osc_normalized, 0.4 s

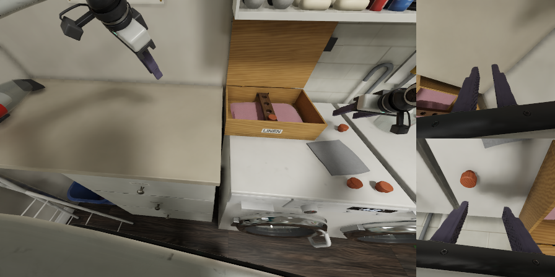R 709 -477 102, 64 -6 -77, 8 100 -1, 65. L 570 272 280, 50 1 -87, 49 82 29, 24. Base. Camera 146 14 481, 64 12 -76, 18 -98 0

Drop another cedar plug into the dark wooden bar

[0.043, -0.267, -0.163, 0.018, -0.097, -0.116, -0.01, 0.000, 0.000, 0.000, 0.000, 0.000, 0.000, 0.62, 0.000, 0.000, 0.000]
